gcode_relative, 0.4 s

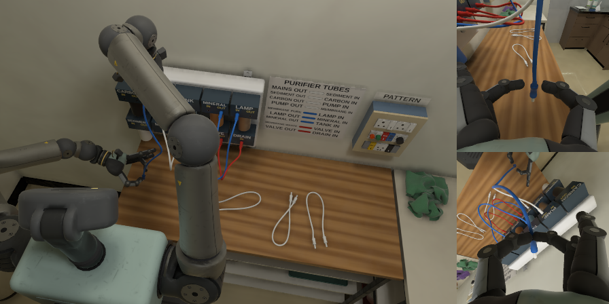R 555 2 595, 23 11 -97, 63 74 23, 0, tips 0 -10 129, 23 77 146, 0 7 131, -23 77 146. L 479 80 181, -10 -93 -35, -99 12 -3, 26, tips 0 23 129, 23 -102 129, 0 -21 131, -23 -101 130. Base. Camera -133 -322 1329, 56 8 -83, 16 -99 2

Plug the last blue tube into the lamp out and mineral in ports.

T2 G91 G1 X-0.6 Y-2.7 Z-1.0 A0.0 B0.0 C0.0 S24.2
